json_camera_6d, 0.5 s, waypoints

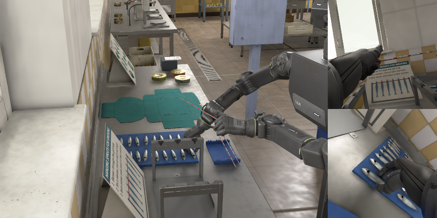R 123 180 1794, 2 92 38, -99 7 -11, 22, tips 13 23 104, 20 58 105, 5 58 105, -8 34 55, -18 33 50. L 163 67 1396, -73 35 59, 68 48 56, 0, tips 46 -84 65, 19 -39 47, 4 -37 44, -10 -35 39, -24 -38 44. Base. Camera 890, -2 -92 -39
{"right": {"position": [0.123, 0.180, 1.794], "rotation": [0.126, 0.378, -0.917, -0.992, 0.069, -0.107], "gripper": 0.022, "thumb": [0.013, 0.023, 0.104], "index": [0.020, 0.058, 0.105], "middle": [0.005, 0.058, 0.105], "ring": [-0.008, 0.034, 0.055], "little": [-0.018, 0.033, 0.050]}, "left": {"position": [0.163, 0.067, 1.396], "rotation": [0.084, -0.806, 0.586, 0.682, 0.475, 0.555], "gripper": 0.000, "thumb": [0.046, -0.084, 0.065], "index": [0.019, -0.039, 0.047], "middle": [0.004, -0.037, 0.044], "ring": [-0.010, -0.035, 0.039], "little": [-0.024, -0.038, 0.044]}, "base": [0.000, 0.000, 0.000]}

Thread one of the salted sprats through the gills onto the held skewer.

{"right": {"position": [0.123, 0.184, 1.796], "rotation": [0.123, 0.380, -0.917, -0.992, 0.067, -0.106], "gripper": 0.017, "thumb": [0.013, 0.025, 0.104], "index": [0.020, 0.054, 0.105], "middle": [0.005, 0.053, 0.105], "ring": [-0.009, 0.034, 0.055], "little": [-0.017, 0.032, 0.051]}, "left": {"position": [0.164, 0.067, 1.395], "rotation": [0.085, -0.806, 0.585, 0.682, 0.475, 0.556], "gripper": 0.000, "thumb": [0.045, -0.084, 0.065], "index": [0.019, -0.040, 0.047], "middle": [0.004, -0.038, 0.044], "ring": [-0.010, -0.036, 0.038], "little": [-0.024, -0.038, 0.044]}, "base": [0.000, 0.000, 0.000]}
